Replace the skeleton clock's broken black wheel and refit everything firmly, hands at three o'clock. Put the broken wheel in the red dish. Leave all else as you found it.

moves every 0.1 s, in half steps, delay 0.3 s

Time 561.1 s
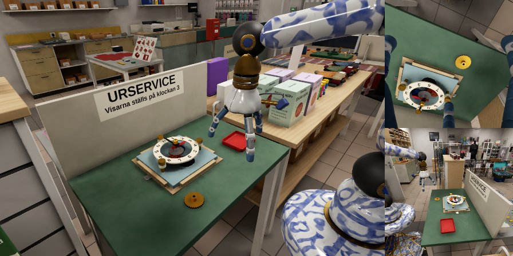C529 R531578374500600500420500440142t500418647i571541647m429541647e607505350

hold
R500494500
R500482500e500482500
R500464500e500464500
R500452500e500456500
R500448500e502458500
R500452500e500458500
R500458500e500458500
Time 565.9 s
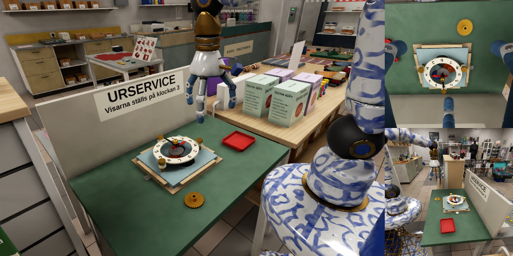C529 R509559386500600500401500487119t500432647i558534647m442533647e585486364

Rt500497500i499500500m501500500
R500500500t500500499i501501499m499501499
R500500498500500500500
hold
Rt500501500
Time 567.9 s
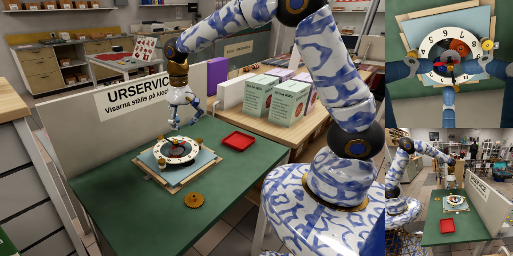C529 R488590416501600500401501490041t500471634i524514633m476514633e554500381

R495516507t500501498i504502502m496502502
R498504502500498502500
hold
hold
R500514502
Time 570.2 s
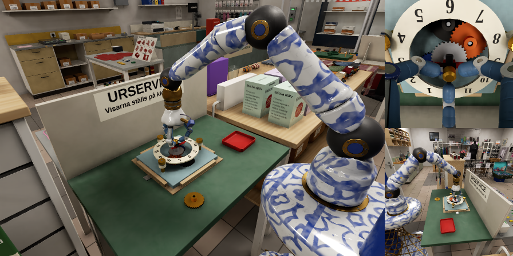C529 R481613425499600499403499475026t500480632i519511632m481511632e543512391

Rt500504500i496498500m504498500
Rt500504500i501500500m504498500
R500498500t500499500i501500500m504497500
Rt500503498i495497497m504497497
Rt500509493i486492490m511493490
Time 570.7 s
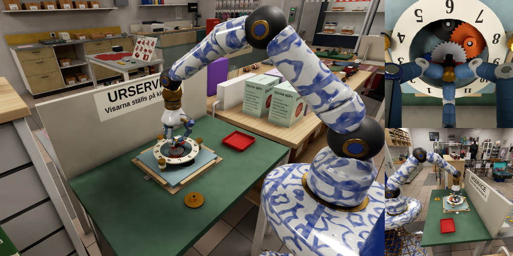C529 R481613425499600499403499475016t500484633i514508633m487508632e543512391

R502498500t500512492i483490487m515492487
Rt500512492i483490487m515492487
Rt500513491i482489485m517491485
R500494500t500514490i480488483m519489483
R500488500t500515489i479488482m520489482
R500482500
R502488500t500512492i483490487m516491487
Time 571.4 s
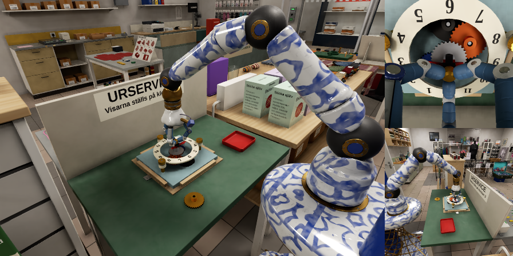C529 R481613425499600499403499475012t500486632i513508632m489507632e543511391

Rt500510493i485491489m514492489
hold
hold
R499488494500504500500
R500480482500508500500t500509493i486491489m513493489
R503486449500516500500
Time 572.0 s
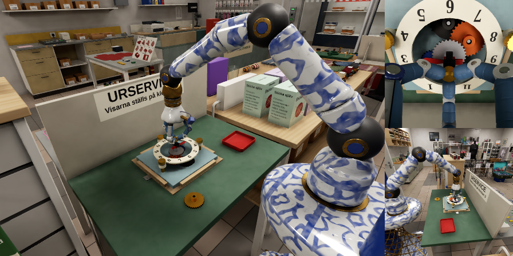C529 R481610425499600499403499475012t500486632i513508632m489507632e544510391

R505498417500520498500t500509494i487492490m513493490
R508510398500522498500i486491490
R507518392500522500500t500511493i484491488m515492488
R509524390500522500500t500512491i483490486m517491486e502484441
R507528390500520500500t500513491i482489485m517491485
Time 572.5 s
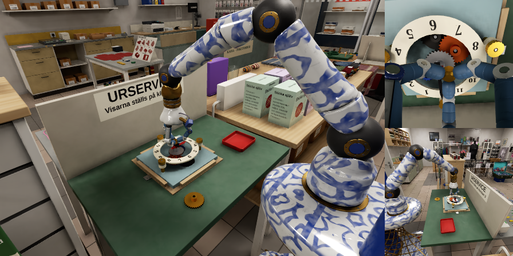C529 R481608418499600499401499483012t500485632i513507632m489506632e545507385

R507532390500520500500
R507534392500520500500
R507538394498520500500
R508544398498520500500
R508552410500520500500
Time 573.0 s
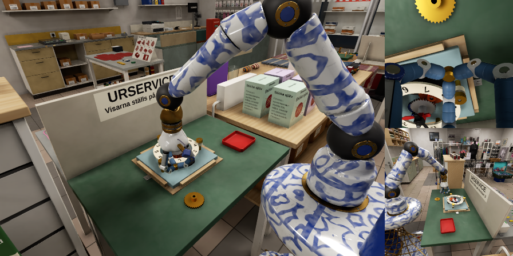C529 R484615386499600500400499505012t500486632i513507632m489506632e545503370

R505554423500520500500
R503546451498514500500
R501536480498508500500
R501528496t500511492i484490487m515492487
R500520500t500508495i488492491m512494491
